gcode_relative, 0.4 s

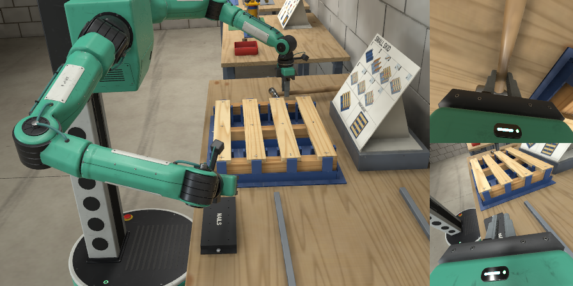R 404 -517 134, 23 86 -46, 97 -25 0, 14. L 655 344 43, 0 0 -100, 18 -98 0, 24. Base. Camera 449 -1526 749, -5 89 -45, 100 3 -6

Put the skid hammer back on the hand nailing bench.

T2 G91 G1 X-0.3 Y0.2 Z-25.3 A0.0 B0.0 C-0.5 S0.0
